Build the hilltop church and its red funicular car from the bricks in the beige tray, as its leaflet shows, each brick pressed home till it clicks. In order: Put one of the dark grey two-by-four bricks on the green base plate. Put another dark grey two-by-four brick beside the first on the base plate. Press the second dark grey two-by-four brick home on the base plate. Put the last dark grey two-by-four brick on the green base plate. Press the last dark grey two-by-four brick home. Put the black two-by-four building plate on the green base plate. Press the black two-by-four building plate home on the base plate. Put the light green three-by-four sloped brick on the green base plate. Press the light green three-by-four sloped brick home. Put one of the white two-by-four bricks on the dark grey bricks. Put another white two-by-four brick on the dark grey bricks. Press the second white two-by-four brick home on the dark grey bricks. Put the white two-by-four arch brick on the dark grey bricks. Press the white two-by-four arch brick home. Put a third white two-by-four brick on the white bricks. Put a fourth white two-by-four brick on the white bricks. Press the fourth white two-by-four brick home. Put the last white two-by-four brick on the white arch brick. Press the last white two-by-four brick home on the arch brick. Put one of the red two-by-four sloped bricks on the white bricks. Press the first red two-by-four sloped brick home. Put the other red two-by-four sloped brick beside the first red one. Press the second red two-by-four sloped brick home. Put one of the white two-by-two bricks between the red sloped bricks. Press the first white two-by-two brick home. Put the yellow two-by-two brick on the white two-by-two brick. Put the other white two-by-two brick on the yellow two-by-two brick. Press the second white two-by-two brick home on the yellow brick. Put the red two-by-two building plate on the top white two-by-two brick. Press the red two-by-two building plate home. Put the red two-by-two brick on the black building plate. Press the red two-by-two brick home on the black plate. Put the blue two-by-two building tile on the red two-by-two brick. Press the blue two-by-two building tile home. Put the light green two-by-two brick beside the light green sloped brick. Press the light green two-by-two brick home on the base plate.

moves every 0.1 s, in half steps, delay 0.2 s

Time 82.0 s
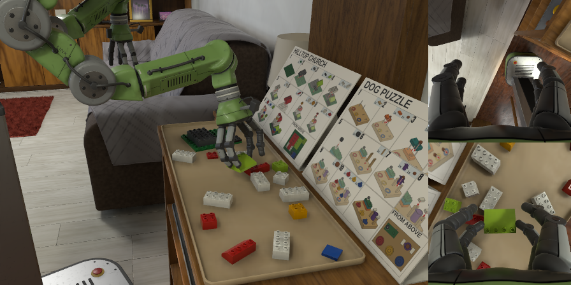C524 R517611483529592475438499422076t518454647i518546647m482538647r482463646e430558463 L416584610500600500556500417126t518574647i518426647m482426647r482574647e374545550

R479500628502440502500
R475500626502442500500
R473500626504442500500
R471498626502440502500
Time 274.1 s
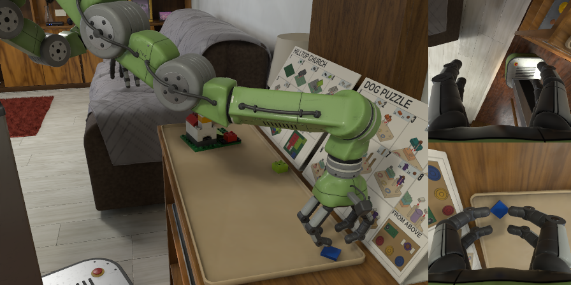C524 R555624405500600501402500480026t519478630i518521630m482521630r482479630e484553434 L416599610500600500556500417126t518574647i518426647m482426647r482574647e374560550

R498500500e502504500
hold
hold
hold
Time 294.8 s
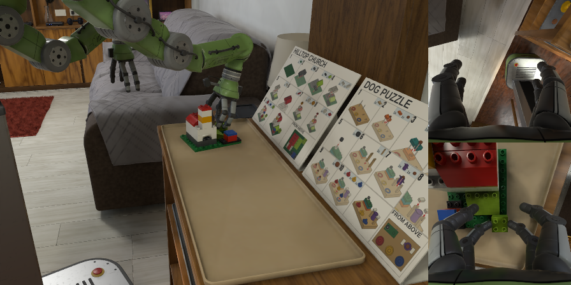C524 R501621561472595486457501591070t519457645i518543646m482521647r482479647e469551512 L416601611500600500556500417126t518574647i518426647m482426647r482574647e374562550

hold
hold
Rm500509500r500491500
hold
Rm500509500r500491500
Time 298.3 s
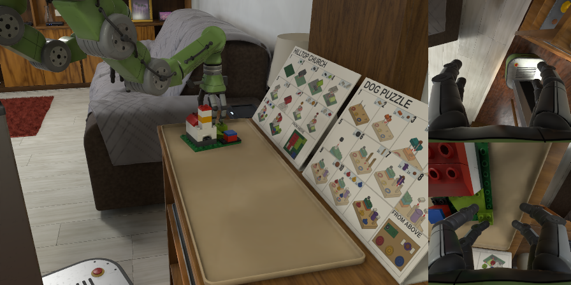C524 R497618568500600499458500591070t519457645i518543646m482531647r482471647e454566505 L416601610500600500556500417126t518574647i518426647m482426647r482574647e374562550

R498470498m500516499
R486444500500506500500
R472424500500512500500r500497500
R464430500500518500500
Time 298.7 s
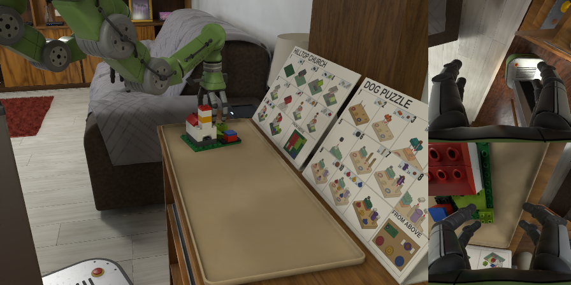C524 R497613568499600499458500591083t519451646i518550647m482548646r482451646e454566505 L416601611500600500556500417126t518574647i518426647m482426647r482574647e374562550

R460446500500520500500
R458454502498520500500
R460456502498520500500
R458454502500520502500
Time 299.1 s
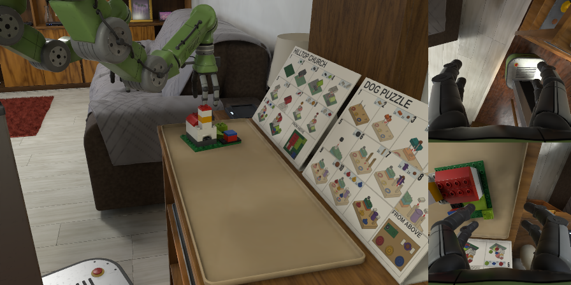C524 R489599568500600500471500596084t519450646i518550647m482550646r482450647e451563506 L416601610500600500556500417126t518574647i518426647m482426647r482574647e374562550

R434450503500530502500
R402446505500546500500
R380454507500558500500
R372472507500562500500
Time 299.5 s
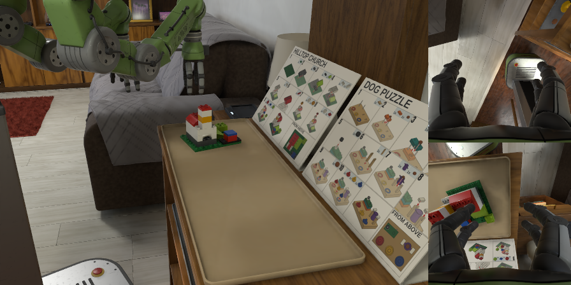C524 R473588570500600500497500600084t519450646i518550647m482550646r482450647e443553504 L416601611500600500556500417126t518574647i518426647m482426647r482574647e374562550

R382488507498558502500
R402496507500548502500
R432498505500534502500
R464498500500518502500
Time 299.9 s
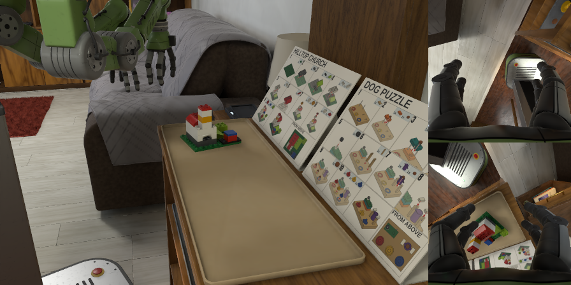C524 R448584572501600500539500592084t519450646i518550647m482550646r482450647e433549502 L416601611500600500556500417126t518574647i518426647m482426647r482574647e374562550

R486498498
hold
R500498498500500500500
hold
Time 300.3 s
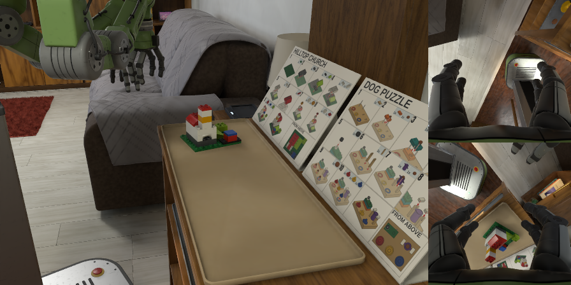C524 R443584572500600499546501589084t519450646i518550647m482550646r482450647e431549502 L416601611500600500556500417126t518574647i518426647m482426647r482574647e374562550

hold
hold
hold
hold
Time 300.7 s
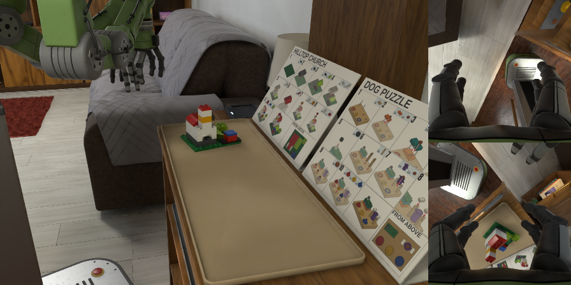C524 R443584572500600499546501589084t519450646i518550647m482550646r482450647e431549502 L416601611500600500556500417126t518574647i518426647m482426647r482574647e374562550

hold
hold
hold
hold
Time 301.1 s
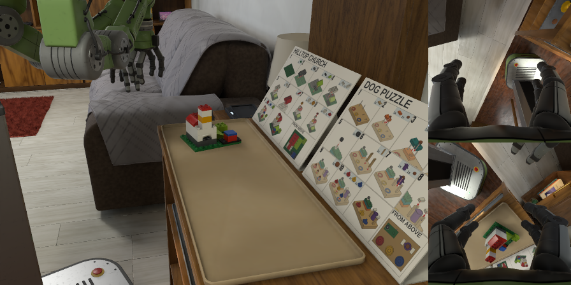C524 R443584572500600499546501589084t519450646i518550647m482550646r482450647e431549502 L416601611500600500556500417126t518574647i518426647m482426647r482574647e374562550

done
